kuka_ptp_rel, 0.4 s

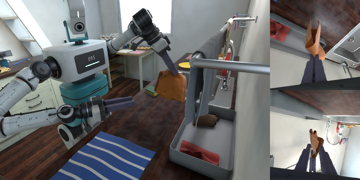R joints 25 71 -44 132 12 -1 -127, 465 -96 1102, 61 79 -3, -79 61 1, 27. L joints 120 1 -100 60 -91 101 95, 593 71 1201, 39 35 -85, -67 75 0, 2. Torso joints 398. Base. Camera 823 -566 1444, -52 73 -44, 83 55 -6

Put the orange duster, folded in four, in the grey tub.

R: PTP_REL {A1 -8.26, A2 -6.64, A3 4.99, A4 -3.69, A5 -3.35, A6 8.80, A7 -3.94}
L: PTP_REL {A1 3.95, A2 -1.10, A3 -2.79, A4 -1.20, A5 6.89, A6 3.98, A7 6.98}
L: GRIP(1.2)
SET_torso({t1 -1.2})
